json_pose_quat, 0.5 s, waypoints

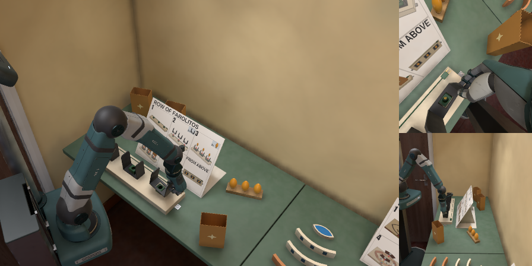R 451 92 123, -21 56 -80, 28 -75 -60, 3, tips 16 38 124, 24 56 125, 7 56 124. Base. Camera 42 -846 1451, 35 61 -70, 88 -48 2
{"arm": {"position": [0.451, 0.092, 0.123], "rotation": [0.312, -0.933, -0.169, 0.056], "gripper": 0.003, "thumb": [0.016, 0.038, 0.124], "index": [0.024, 0.056, 0.125], "middle": [0.007, 0.056, 0.124]}, "base": [0.000, 0.000, 0.000]}

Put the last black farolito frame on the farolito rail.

{"arm": {"position": [0.445, 0.107, 0.105], "rotation": [0.312, -0.933, -0.169, 0.055], "gripper": 0.000, "thumb": [0.016, 0.039, 0.123], "index": [0.023, 0.054, 0.124], "middle": [0.007, 0.055, 0.124]}}
